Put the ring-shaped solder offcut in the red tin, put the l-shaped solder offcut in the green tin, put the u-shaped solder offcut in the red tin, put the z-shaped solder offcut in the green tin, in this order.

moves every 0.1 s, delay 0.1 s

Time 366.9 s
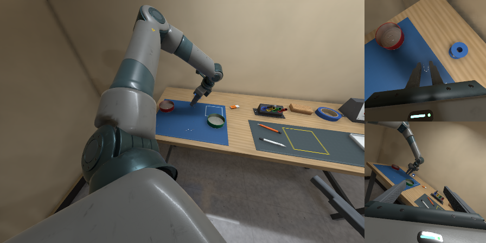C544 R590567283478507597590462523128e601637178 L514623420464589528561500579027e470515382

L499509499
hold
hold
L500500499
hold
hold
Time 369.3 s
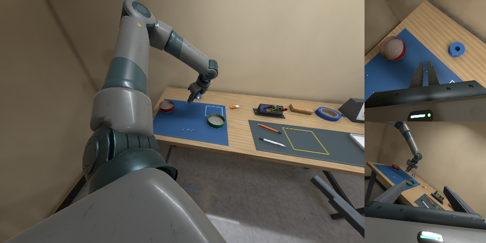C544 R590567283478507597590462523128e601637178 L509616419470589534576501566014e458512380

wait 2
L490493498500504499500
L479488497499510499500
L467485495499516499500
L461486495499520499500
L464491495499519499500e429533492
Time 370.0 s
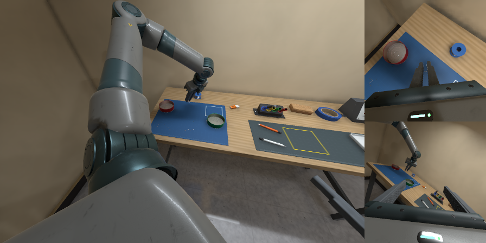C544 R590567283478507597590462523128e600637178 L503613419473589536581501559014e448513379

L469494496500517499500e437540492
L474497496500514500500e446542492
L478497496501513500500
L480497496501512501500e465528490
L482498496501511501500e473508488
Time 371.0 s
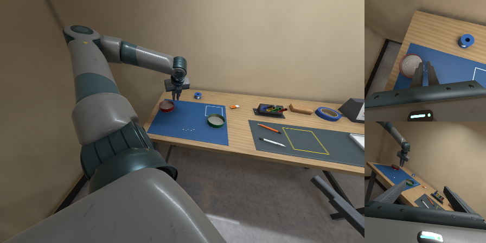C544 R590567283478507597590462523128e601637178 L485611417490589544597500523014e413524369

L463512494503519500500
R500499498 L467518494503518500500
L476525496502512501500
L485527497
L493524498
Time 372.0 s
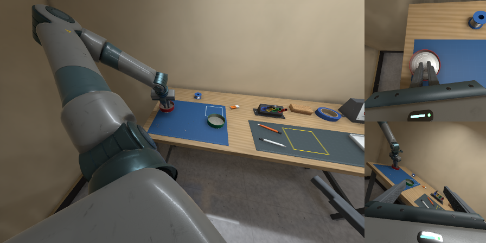C544 R590567283478507597590462523128e601637178 L470624415501588548600500498014e405515360

L500499499500500500536
hold
hold
hold
hold
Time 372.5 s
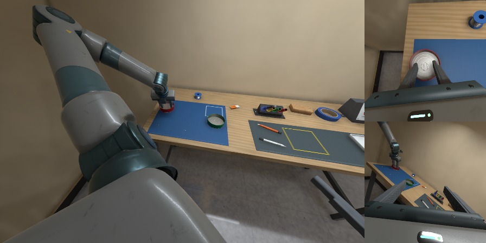C544 R590567283478507597590462523128e601637178 L470624415501588548600500498050e405515360

L499493499
L499484499
L500477499500499500500
L500474499
L500476500499499500500
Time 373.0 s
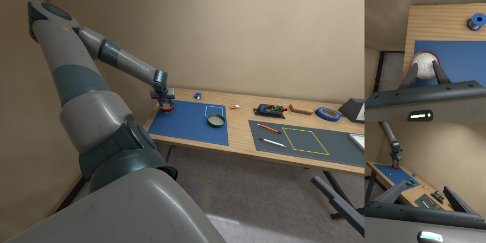C544 R590567283478507597590462523128e601637178 L470621415501588548600500498050e405512359

L499480501499499500500
L499486501
hold
hold
hold
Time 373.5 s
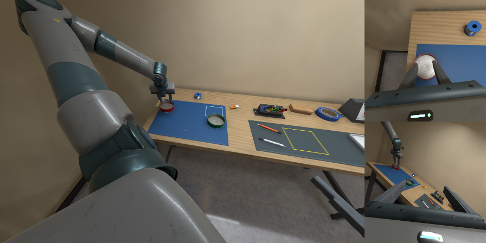C544 R590567283478507597590462523128e601637178 L470614416500588547600500499050e405507356

L500499498500500500540
L500499498500500500540
L500499498500500500540
L500499499500500500539
hold
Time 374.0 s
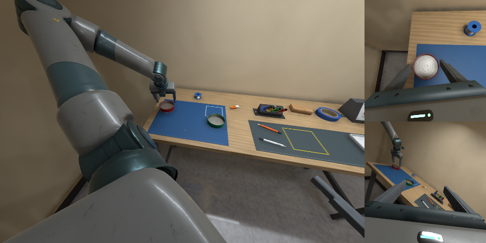C544 R590567283478507597590462523128e601637178 L470614416500588547600500499098e405507356

hold
hold
L499503501
L499510505
L499517506
L499522504
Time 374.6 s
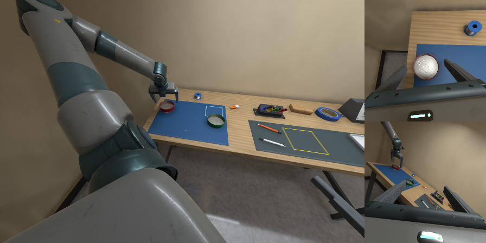C544 R590567283478507597590462523128e601637178 L470615417500588547600500499128e405508357

L500521502
L500518500
L500512499
hold
hold
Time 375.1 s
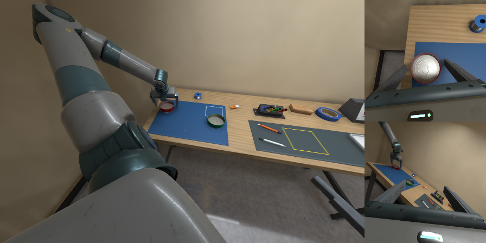C544 R590567283478507597590462523128e601637178 L470624418500588547600500499128e405515360

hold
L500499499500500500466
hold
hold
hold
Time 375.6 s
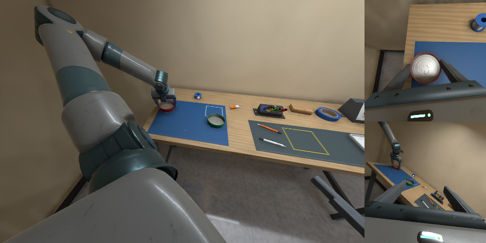C544 R590567283478507597590462523128e601637178 L470624418500588547600500499101e405515361

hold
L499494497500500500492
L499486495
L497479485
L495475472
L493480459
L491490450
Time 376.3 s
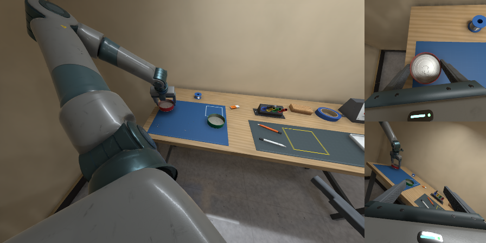C544 R590567283478507597590462523128e601637178 L470619414500588547600500499101e404510357

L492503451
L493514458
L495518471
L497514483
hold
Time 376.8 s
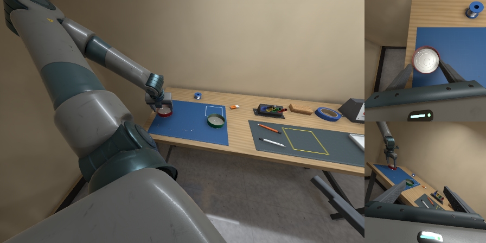C544 R590567283478507597590462523128e601637178 L467620398501588547600500499092e401508353

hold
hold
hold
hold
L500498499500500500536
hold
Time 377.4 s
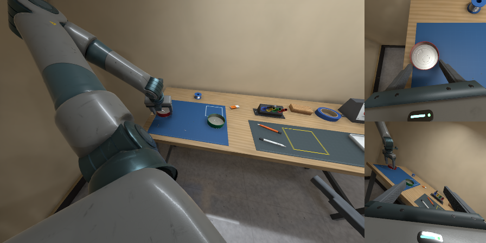C544 R590567283478507597590462523128e601637178 L466622396500589547600500499092e401509354

hold
hold
L500500502
L500502512
L500504521
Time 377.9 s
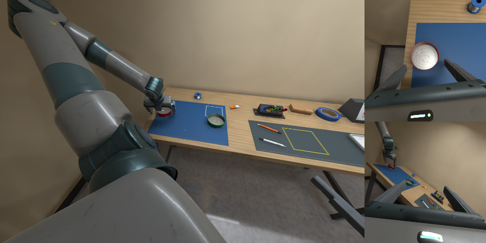C544 R590567283478507597590462523128e601637178 L467622396500589546600500499128e401509354

L500505525
L500505522
L500502513
L500500506501500500500
hold
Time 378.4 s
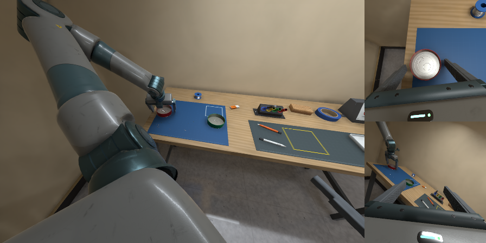C544 R590567283478507597590462523128e601637178 L467624404500589546600500499128e402511356

hold
hold
L500499499500500500464
hold
hold
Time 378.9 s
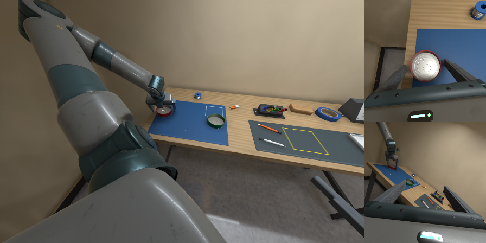C544 R590567283478507597590462523128e601637178 L467624405500588547600500499113e402511356

hold
L499497497
L499493492
L499489484500500500490
L499491475
L498496470
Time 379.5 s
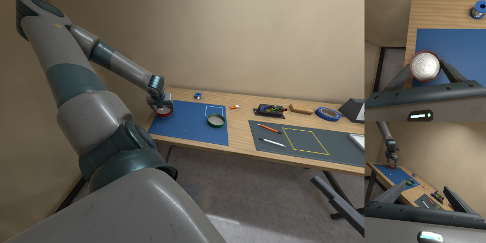C544 R590567283478507597590462523128e601637178 L467623403500588547600500499100e402510355

L498504474
L499508482
L500507490
hold
hold
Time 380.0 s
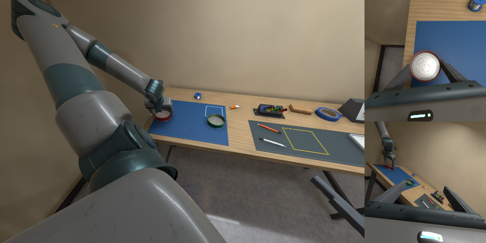C544 R590567283478507597590462523128e601637178 L466624395500588547600500499100e401510355

hold
hold
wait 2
L499499499500500500524
hold
hold
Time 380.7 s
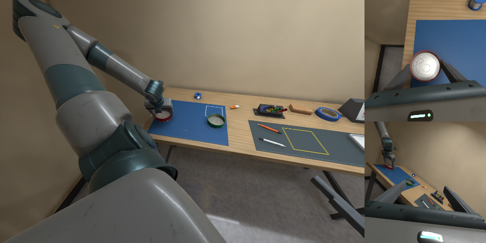C544 R590567283478507597590462523128e601637178 L466624394500588547600500499105e401511355

hold
L500495498
L500483497
L499473494499501501500
L497470489495506503500
L496474484491510505500
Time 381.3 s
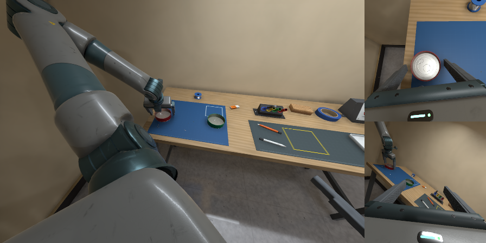C544 R590567283478507597590462523128e601637178 L466621394500589546600500499124e401508352

L495482481487514506500
L495489479485516506500
L495495478485517506500
L495499478485518505500
L495502478485518505500
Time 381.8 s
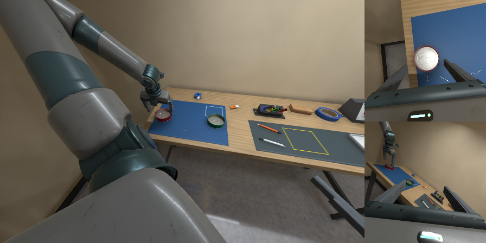C544 R590567283478507597590462523128e601637178 L464614386500596530597507478124e406491345

L495504478485517504500
L495505479485517503500
L495505479486516502500
L495505480487514501500
L496504482490512501500
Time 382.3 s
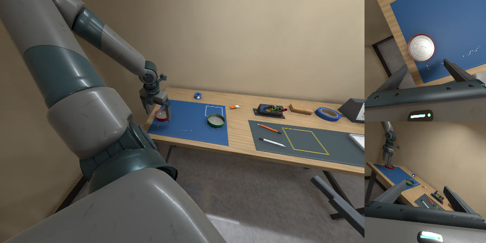C544 R590567283478507597590462523128e601637178 L462616379500599512590505457124e409488344

L496503485492509501500
L497502489494507501500
L498501493
hold
hold
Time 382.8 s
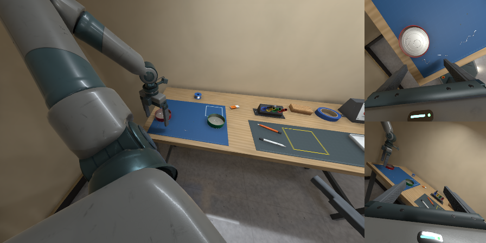C544 R590567283478507597590462523128e601637178 L461618374500600500584500445124e407491345

hold
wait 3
L500509499500500500460
L500518499500500500460
L500524499500500500460
L499524499501500500460
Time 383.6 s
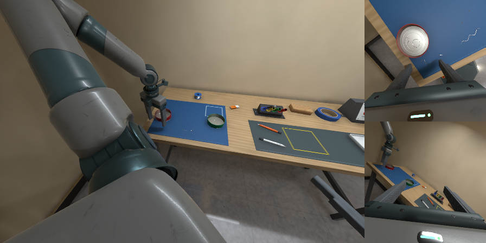C544 R590567283478507597590462523128e601637178 L461621374499600499583500445084e407492347

L499519499501500499466
L499514498
hold
L500503499500500500500
hold
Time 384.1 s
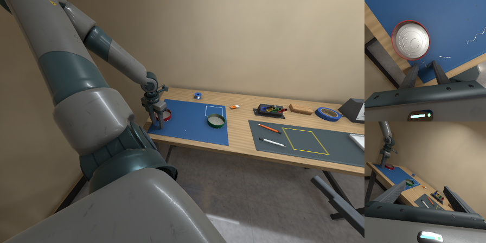C544 R590567283478507597590462523128e601637178 L461628373500600500583500445048e408497352

hold
hold
L500502499500500500487
hold
L500501499
hold
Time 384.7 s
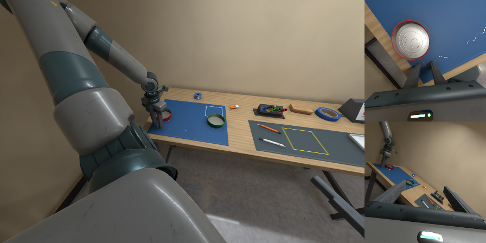C544 R590567283478507597590462523128e601637178 L461628374500600500583500445035e409497352

L500500499
L500499499
L500491499
L500482499
L504471500
L508465499
L512468500
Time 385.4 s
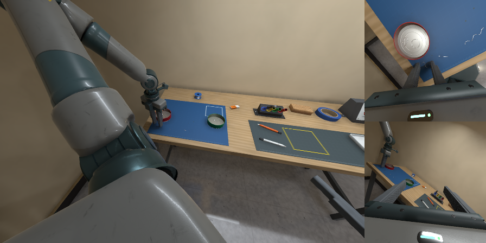C544 R590567283478507597590462523128e601637178 L462622374500600500583500445035e408493348

L515476500
L511486500
hold
L502497499
hold
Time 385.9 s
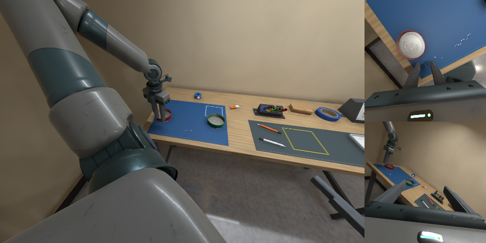C544 R590567283478507597590462523128e601637178 L466615374500600500583500445035e408491347

hold
hold
hold
hold
hold
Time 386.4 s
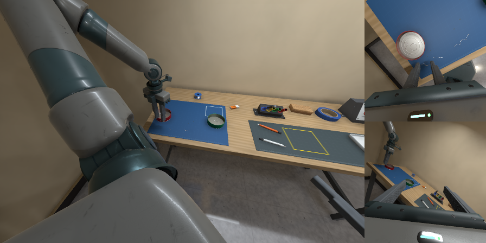C544 R590567283478507597590462523128e601637178 L466615374500600500583500445035e409491347

hold
hold
L512496500502500499500
L526494501503500498500
L544492503505501496500e519502518
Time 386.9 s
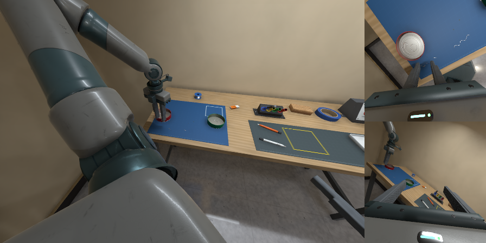C544 R590567283478507597590462523128e601637178 L469614374501600501583500445035e410491348

L557493504507502494500
L566494504509502493500
L570496504510502492500
L572496504511502491500
L573497505511503490500
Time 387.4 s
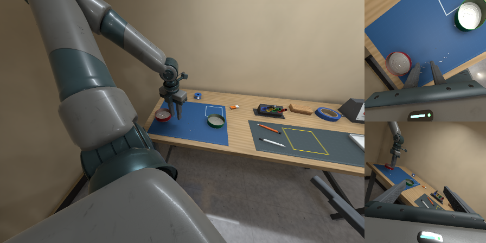C544 R590567283478507597590462523128e601637178 L491612376507599511582500443035e418493356

L573497505511503490500e543515531
L573497505511503490500e549512529
L573497505512503491500e556507526
L573498505512503491500e561506523
L571501504511502491500e563506520
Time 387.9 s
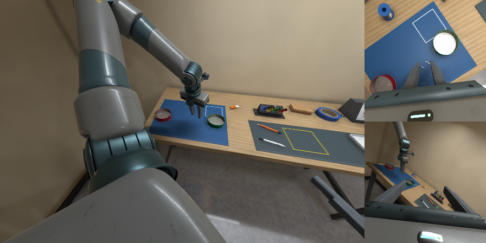C544 R590567283478507597590462523128e601637178 L520612379519595526580500440035e436497368

L566505504509502492500
L557512503508502493500
L546519502506502494500
L531525501
L518527500502501497500
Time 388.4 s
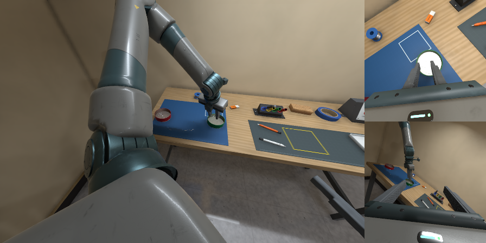C544 R590567283478507597590462523128e601637178 L544617381528589536579501438035e464502376

L508524500
L503519500
L501512500
hold
hold
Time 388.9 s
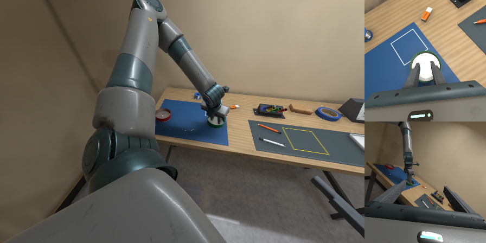C544 R590567283478507597590462523128e601637178 L546625381529588537578500438035e468508379

L499499499
hold
hold
hold
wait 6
L500499499500500500515
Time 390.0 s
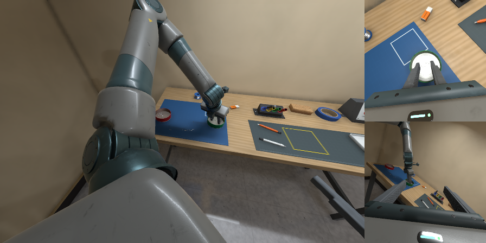C544 R590567283478507597590462523128e601637178 L546625381529588537578500438035e468508379

hold
hold
hold
L499495499
L499482499
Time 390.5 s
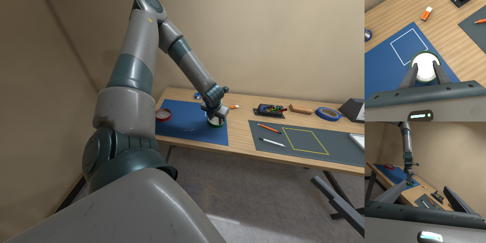C544 R590567283478507597590462523128e601637178 L546625381529588537578500438050e468508379

L500467499
L500451499
L500442498
L500442498
L500447499
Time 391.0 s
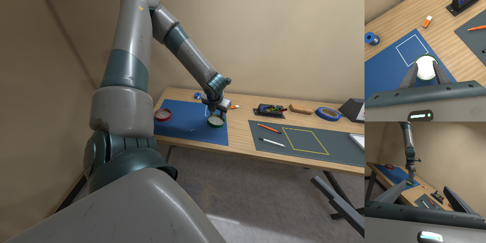C544 R590567283478507597590462523128e601637178 L546610381529588537578500438050e461496372

L499457499
L500468500
L499480499
hold
hold
